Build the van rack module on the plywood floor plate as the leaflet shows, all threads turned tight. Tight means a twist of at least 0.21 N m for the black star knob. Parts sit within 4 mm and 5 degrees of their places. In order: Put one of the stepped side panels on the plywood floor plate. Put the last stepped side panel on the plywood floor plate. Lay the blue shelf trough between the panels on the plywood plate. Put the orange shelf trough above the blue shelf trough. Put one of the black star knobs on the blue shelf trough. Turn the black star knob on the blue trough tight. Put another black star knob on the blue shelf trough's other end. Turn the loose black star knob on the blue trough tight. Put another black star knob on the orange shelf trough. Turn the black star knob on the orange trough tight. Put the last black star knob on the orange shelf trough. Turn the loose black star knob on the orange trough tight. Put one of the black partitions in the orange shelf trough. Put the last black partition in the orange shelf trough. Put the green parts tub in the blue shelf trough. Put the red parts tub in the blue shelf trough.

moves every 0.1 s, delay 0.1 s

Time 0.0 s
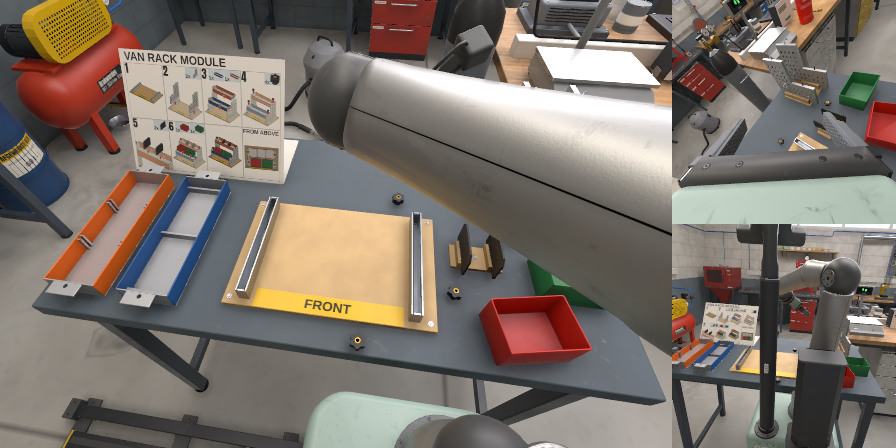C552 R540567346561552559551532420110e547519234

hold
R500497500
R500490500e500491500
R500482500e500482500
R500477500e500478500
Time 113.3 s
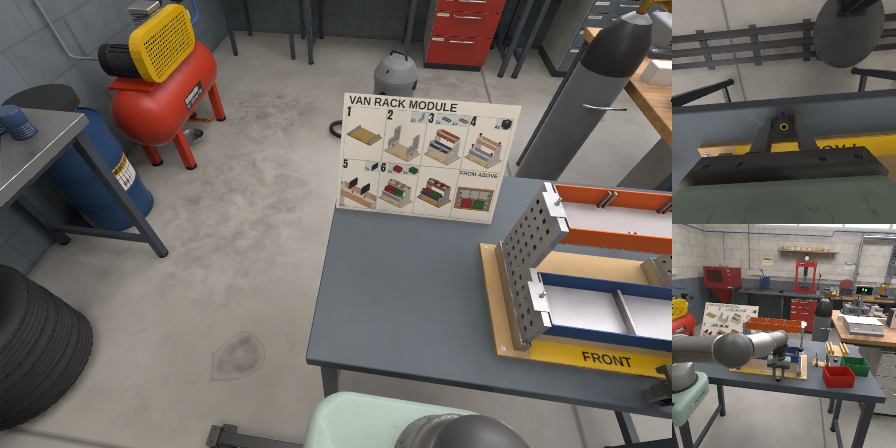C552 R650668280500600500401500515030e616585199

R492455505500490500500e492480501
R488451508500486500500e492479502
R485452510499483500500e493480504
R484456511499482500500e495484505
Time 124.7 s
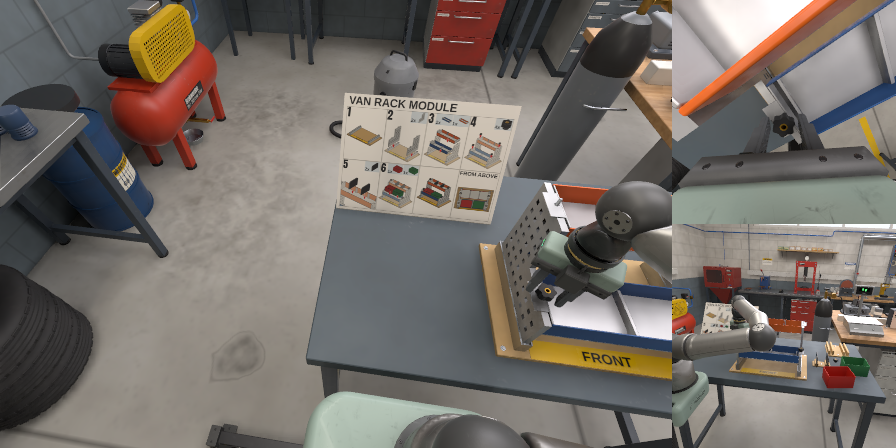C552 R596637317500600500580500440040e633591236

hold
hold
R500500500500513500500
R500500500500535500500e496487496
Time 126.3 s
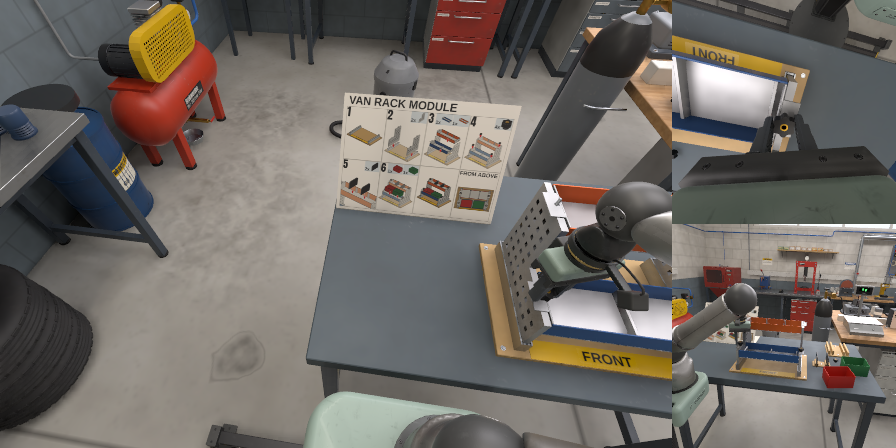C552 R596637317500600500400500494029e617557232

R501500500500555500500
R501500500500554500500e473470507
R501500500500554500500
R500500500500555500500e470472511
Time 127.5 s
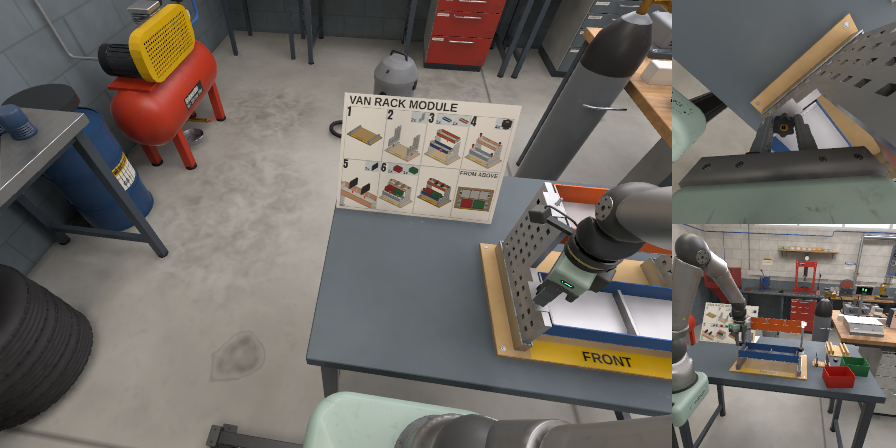C552 R596637317500600500577500564029e577524248

R500500500500542500500
R500500500500520500500
hold
hold
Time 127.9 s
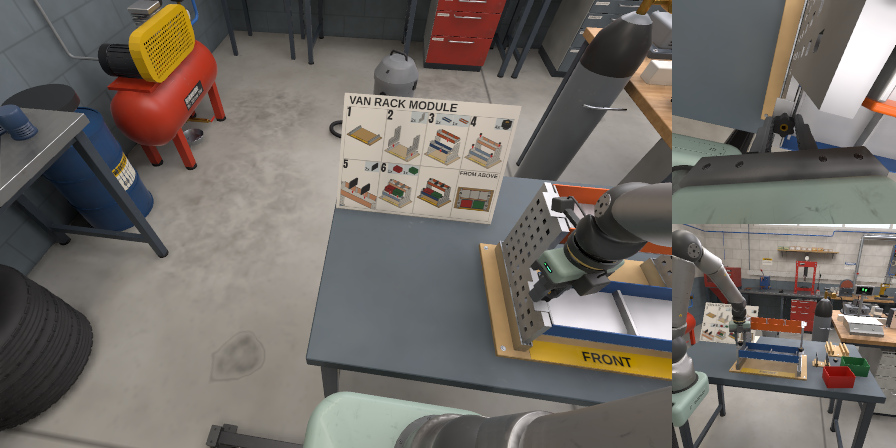C552 R596638317500600500598500520029e568521253

R500500500500499500511
hold
hold
hold
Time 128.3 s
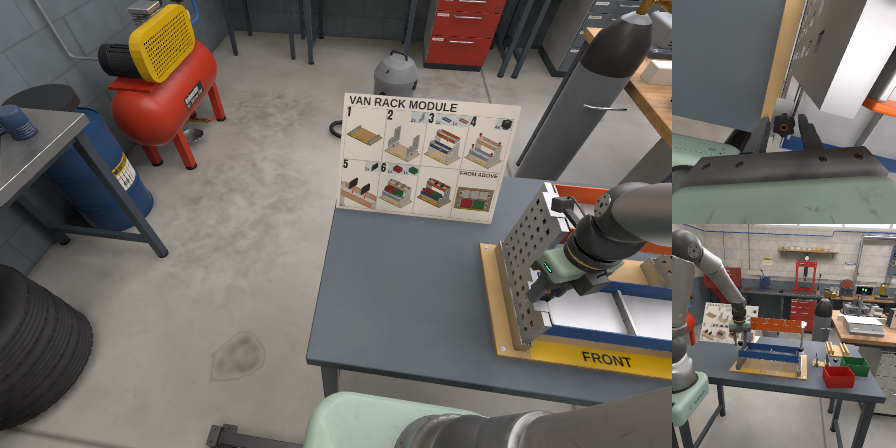C552 R596638317500600500598500521040e568521253

R500500500500496500500
R500500500500477500500e510503493
R500500500500457500500
R501500499500447500500e527510483
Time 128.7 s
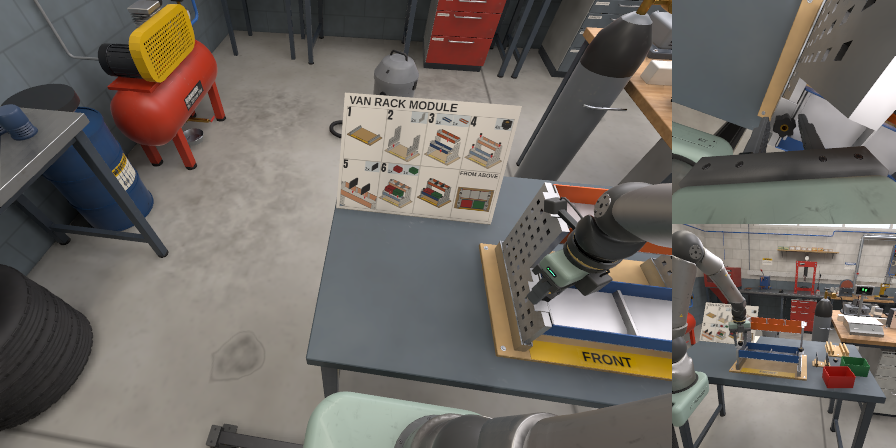C552 R596638317500600500590500543040e570522252

R500500500500445500500
R500500500500445500500e534517481
R500500500500445500500
R500500500500446500500e536522482
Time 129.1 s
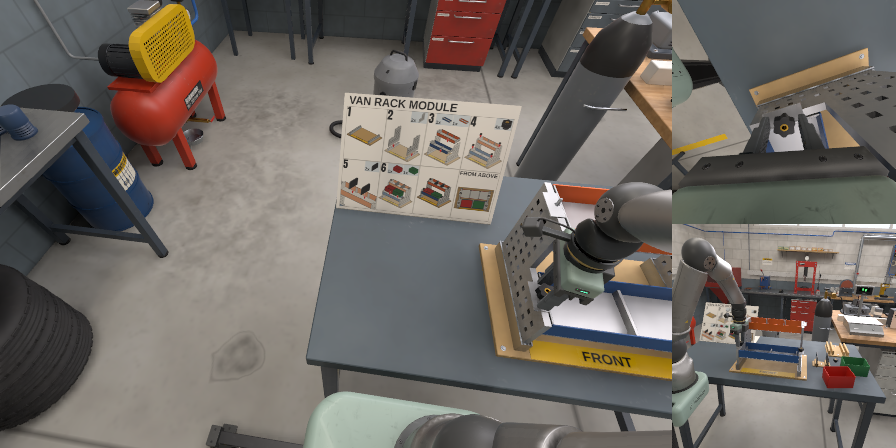C552 R596637317500600500528500596040e583527244

R500500500500446500500
R500501500500445500500e535527486
R500501500500445500500
R500500500500446500500e531530490
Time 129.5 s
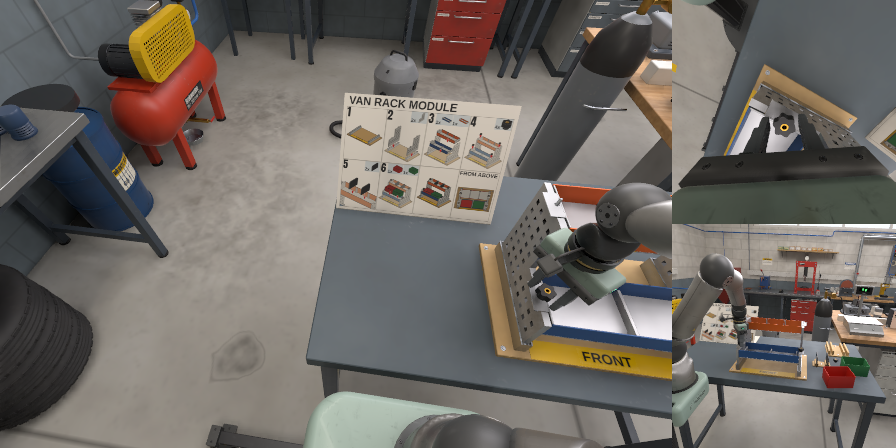C552 R596638317500600501448499585040e598537236

R500500500500446500500
R500500500500445500500e528531494
R499500500500445499500
R500500500500446499500e524531498
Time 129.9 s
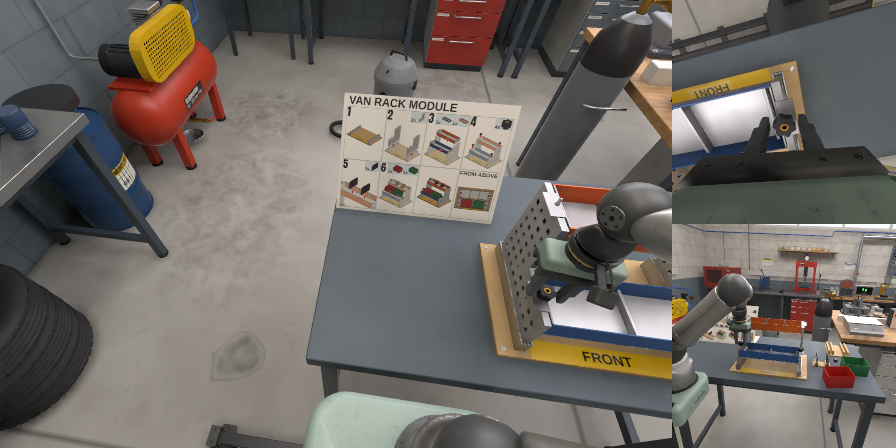C552 R596637317500600501402500518040e611551232

R500501500499446500500
R500501500499445500500e520531501
R499500500500445500500
R500500500500445500500e516529501
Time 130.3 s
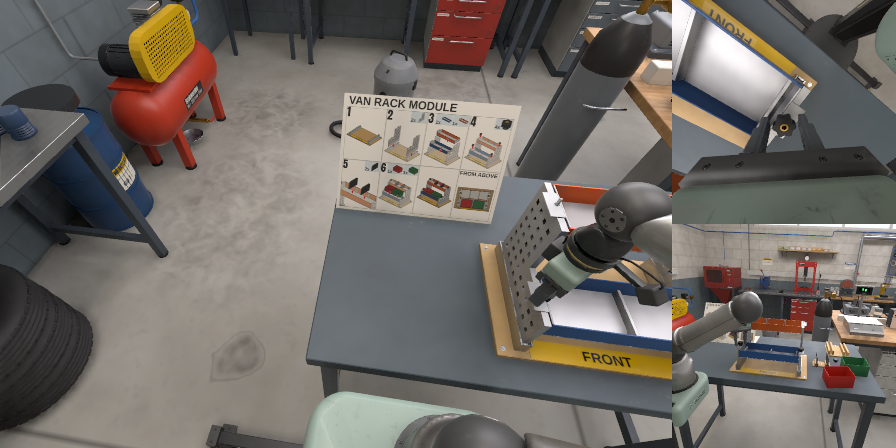C552 R596637317500600500420500439040e621564231

R500500500500445500500
R500500500500445500500e514529504
R500500500500446500500
R500501500500446500500e511528506
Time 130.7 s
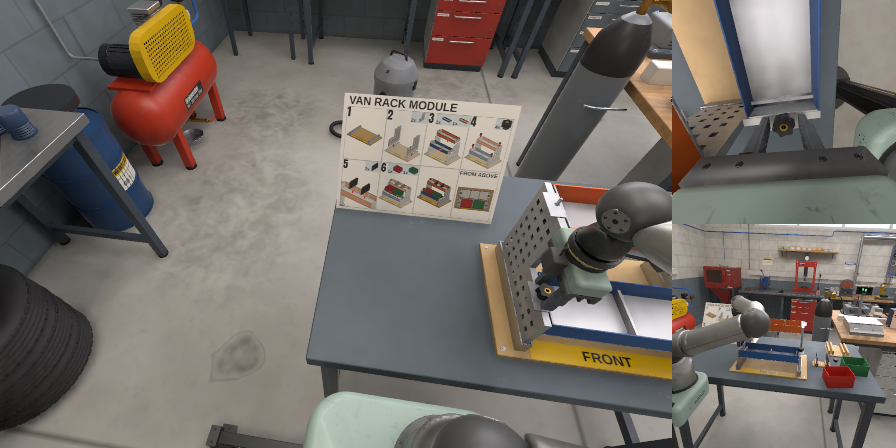C552 R596637317500600500491500400040e628577232

R500500500500445500500
R500500500500445500500e508524506
R500500500500449500500
R500501500500468500500e504515505
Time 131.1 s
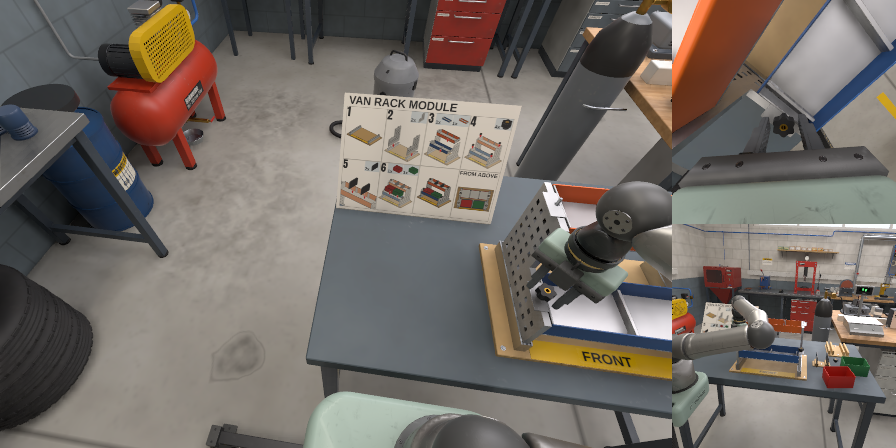C552 R596637317500600500567500426040e632588235

R500500500
hold
R500500500500500500460
hold
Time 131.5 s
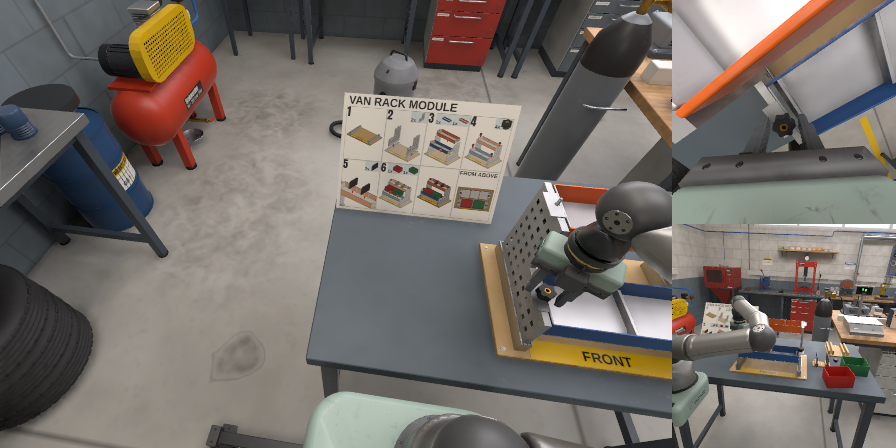C552 R596637317500600500580500440040e633592236

hold
hold
R500500500500504499500
R500500500500523499500
R500500500500544500500e494481495
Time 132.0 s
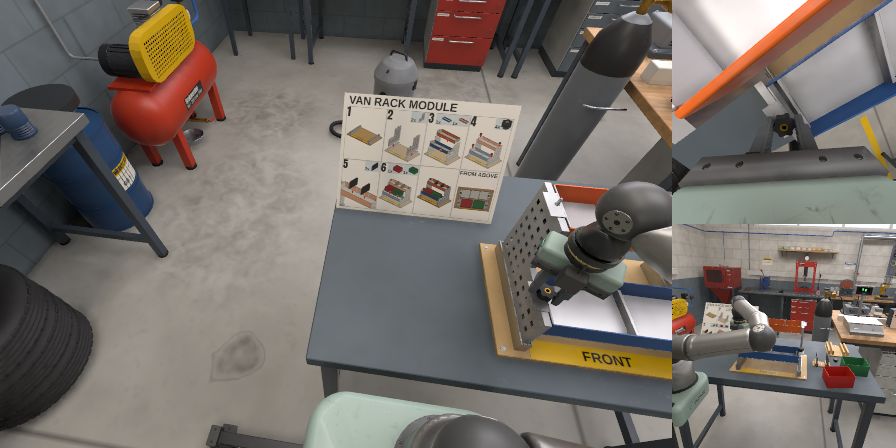C552 R596637317500600500579500438029e633592236

R500500500500553500500
R500500500500555500500e491475495
R500500500500555500500
R500500500500555500500e489474496
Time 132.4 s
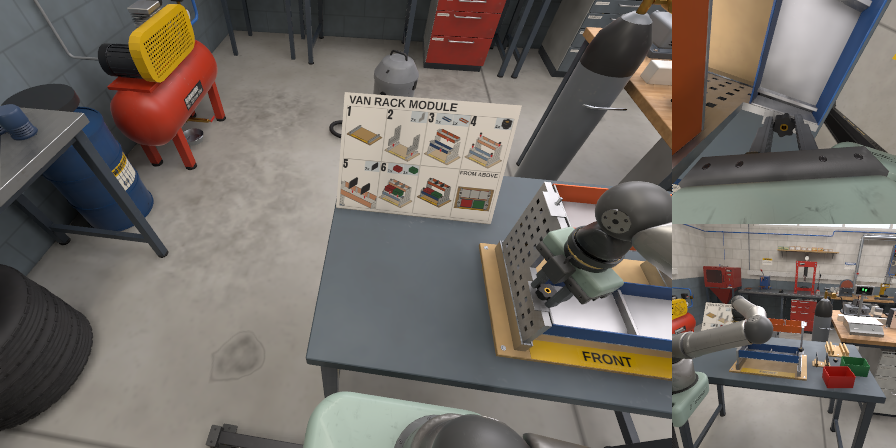C552 R596637317500600500517500401029e630582233

R500500500500555500500
R500500500500555500500e486472497
R500500500500555500500
R500500500500555500500e484472499
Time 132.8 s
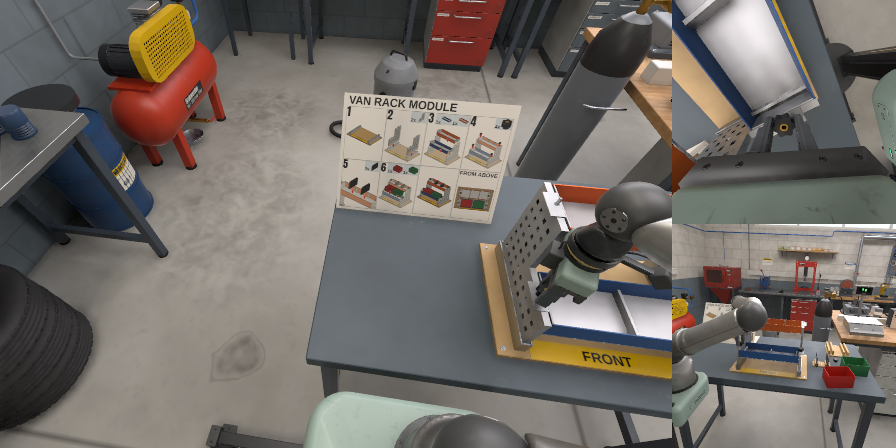C552 R596637317500600500438500422029e624570232

R500500500500555500500
R500500500500555500500e480470501
R500500500500555500500
R500500500500554500500e476470505
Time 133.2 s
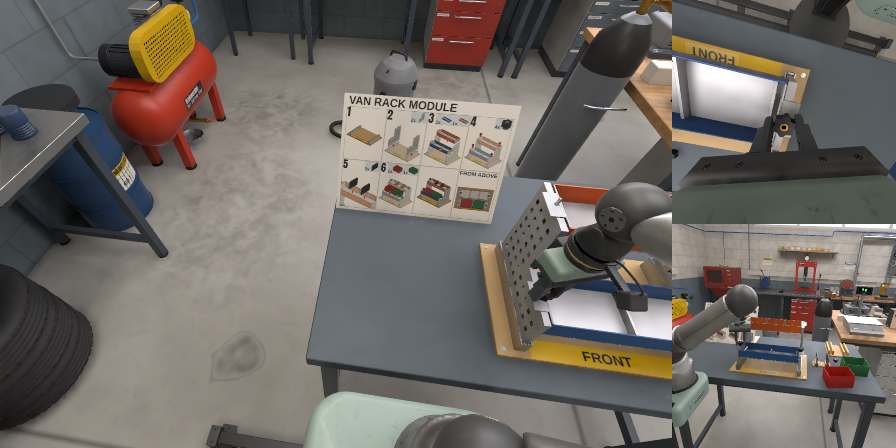C552 R596638317500600500400500494029e616557232

R500500500500554500500
R500500500500555500500e473471508
R500500500500555500500
R500500500500555500500e469472512
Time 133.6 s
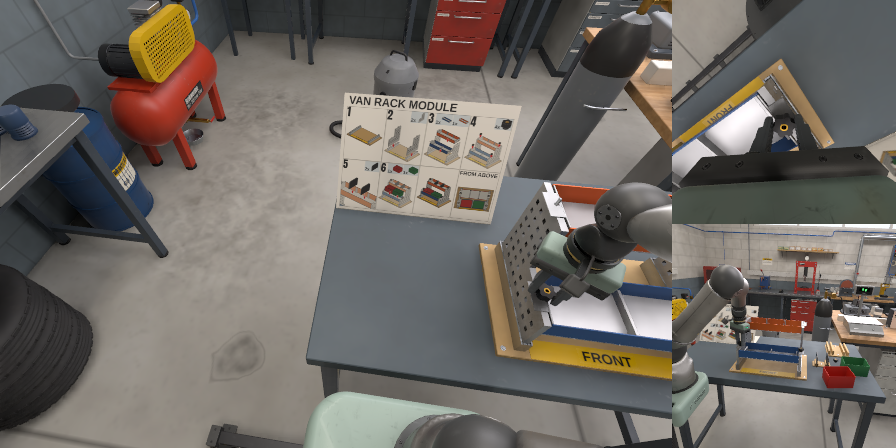C552 R596638317500600500428500570029e605543234

R500500500500555500500
R500500500500554500500e467476515
R500500500500554500500
R500500500500555500500e466480518
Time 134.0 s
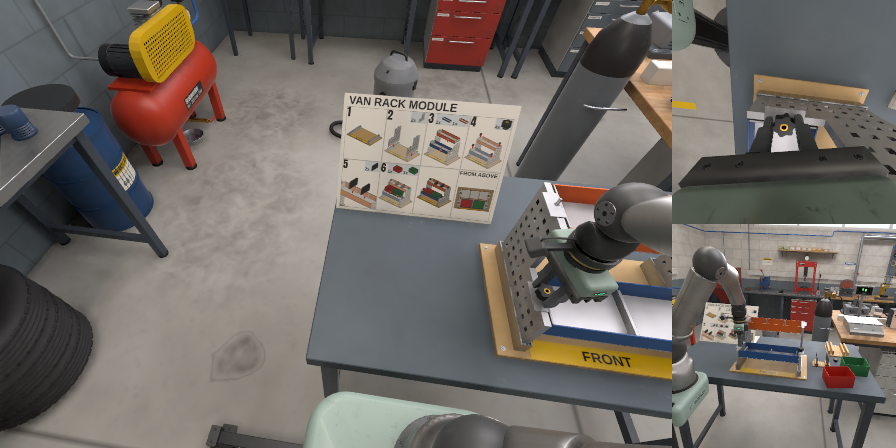C552 R596638317500600500504500600029e591532240

R500500500500555500500
R500500500500555500500e468485519
R500500500500555500500
R500500500500550500500e476492515
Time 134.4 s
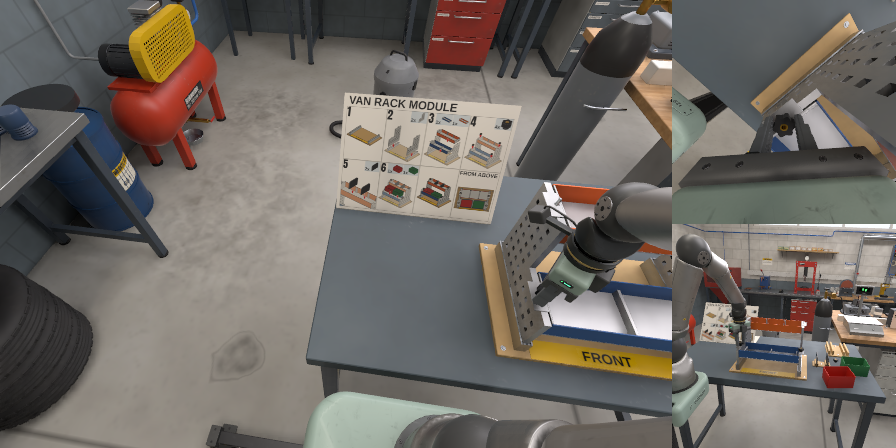C552 R596638317500600500577500564029e576524248

R500500500500531500500
R500500500500511500500
hold
hold
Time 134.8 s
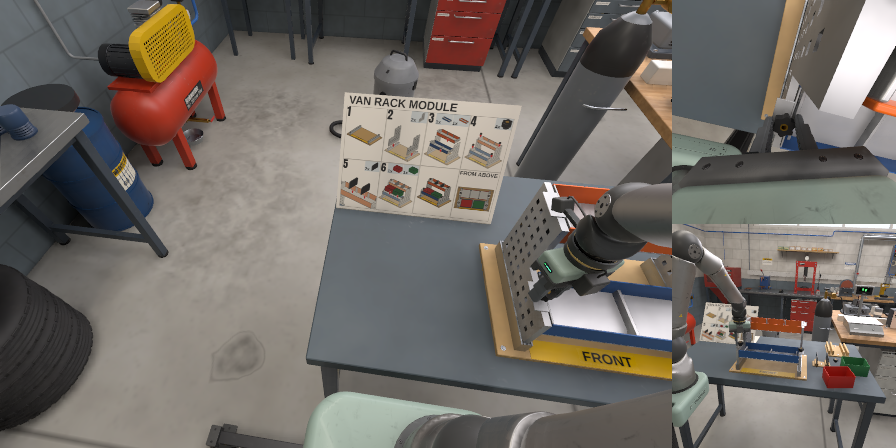C552 R596638317500600500598500520029e569521253

R500500500500500500511
hold
hold
hold
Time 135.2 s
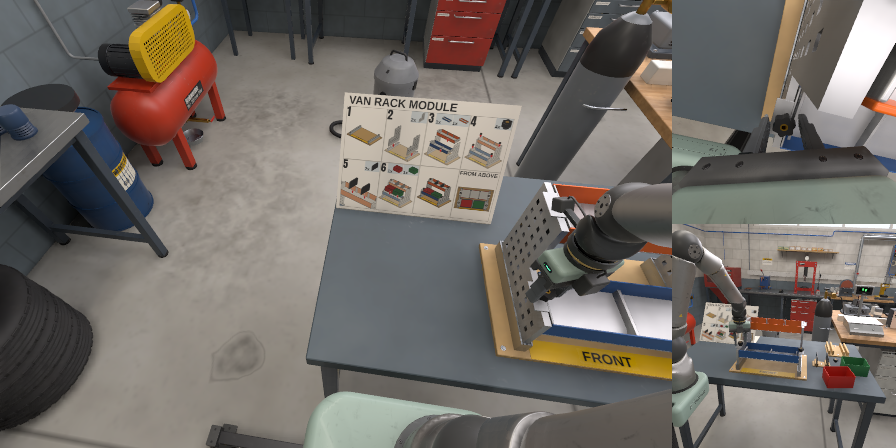C552 R596638317500600500598500520040e569521253

R500500500500496500500
R500500500499476500500
R500500500499456500500e521507487
R501500500500447500500
R501500499501445500500e531513480
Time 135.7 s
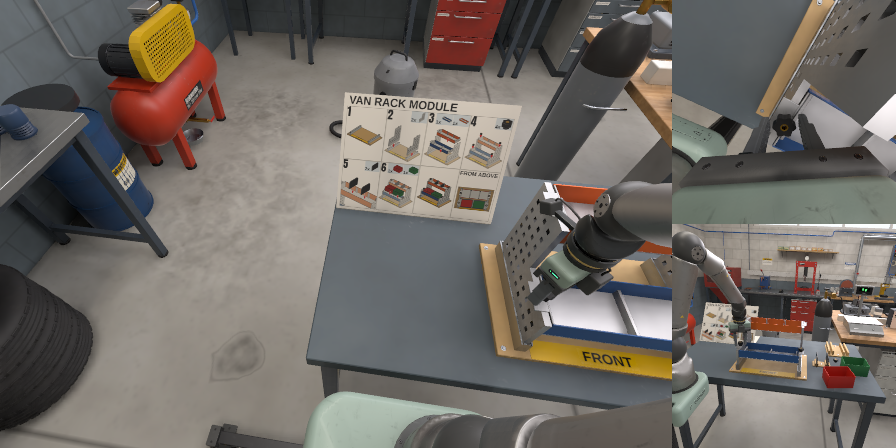C552 R596637317500600499585500552040e574523250

R499501500500445500500e535517480
R500501500500445500500
R500500500500446500500e535522483
R500500500500446500500
